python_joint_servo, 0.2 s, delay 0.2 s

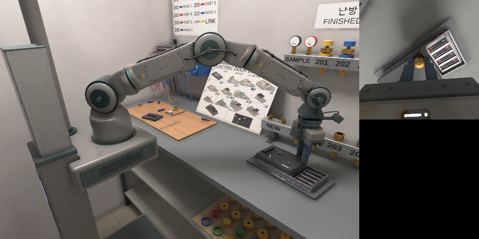R joints 45 63 -5 57 6 60 -14, 517 -500 62, 0 0 -100, -60 -80 0, 21. Torso joints 543. Base. Camera -220 -750 511, 57 72 -40, 77 -64 -5
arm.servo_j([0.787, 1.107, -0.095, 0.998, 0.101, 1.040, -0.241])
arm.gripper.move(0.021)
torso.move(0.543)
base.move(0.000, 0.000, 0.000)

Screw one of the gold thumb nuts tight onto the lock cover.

arm.servo_j([0.787, 1.107, -0.094, 0.998, 0.099, 1.040, -0.249])
arm.gripper.move(0.037)
